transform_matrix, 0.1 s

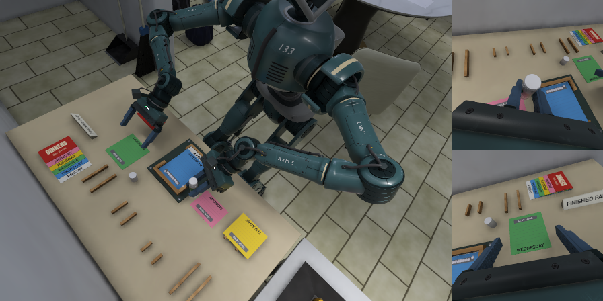R 565 -97 63, 74 11 -66, 16 -99 1, 110. L 516 195 105, 71 -16 -68, -27 -96 -6, 22. Base. Camera 687 446 797, -40 -37 -84, -81 58 13
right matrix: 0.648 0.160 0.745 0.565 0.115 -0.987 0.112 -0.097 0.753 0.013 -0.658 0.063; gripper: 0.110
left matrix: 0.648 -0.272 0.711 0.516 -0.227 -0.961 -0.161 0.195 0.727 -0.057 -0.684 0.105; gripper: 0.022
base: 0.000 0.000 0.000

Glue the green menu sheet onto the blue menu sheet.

right matrix: 0.647 0.161 0.746 0.590 0.115 -0.987 0.112 -0.086 0.754 0.013 -0.657 0.053
left gripper: 0.000
